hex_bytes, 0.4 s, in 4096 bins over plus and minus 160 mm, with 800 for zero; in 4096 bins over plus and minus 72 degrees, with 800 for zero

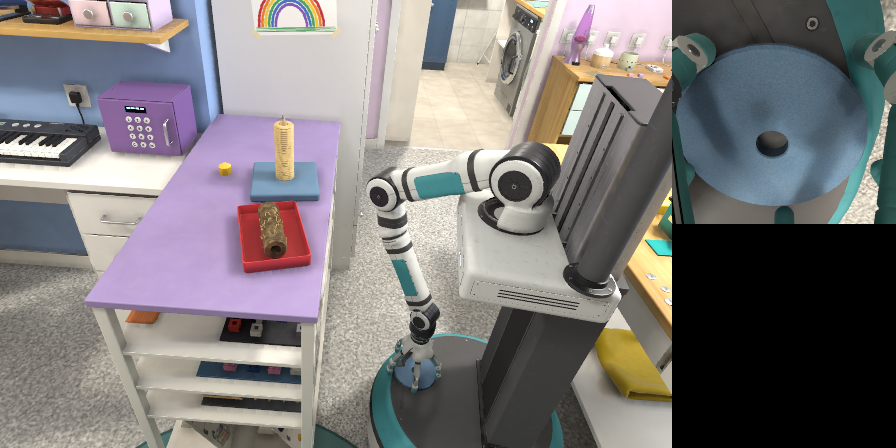R 309 1227 892, 0 100 0, 8 0 100, 144, tips 0 -80 147, 76 -25 147, 47 64 147, -47 65 147, -78 -25 146. Base. Camera 1505, 3 59 81, 100 -4 0

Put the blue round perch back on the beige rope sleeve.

96A8A480280080080017280080080080080080080080080080080080080F80B806800800800
